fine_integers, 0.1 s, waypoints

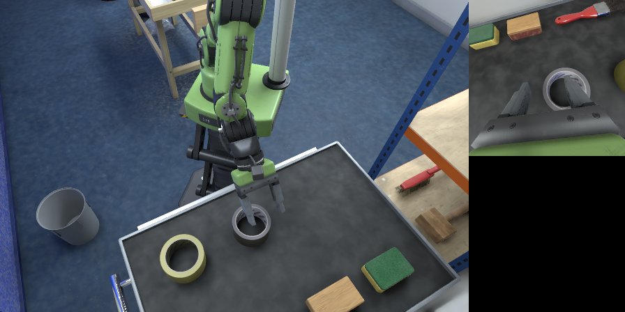R 399 240 71, 49 45 -74, 68 -74 0, 67. Camera 744 287 782, -55 -20 -81, -31 95 -2
39911,23988,7058,-25265,-9854,-9673,6749

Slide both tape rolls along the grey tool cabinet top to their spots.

38371,22456,12409,-25234,-9972,-9646,9351
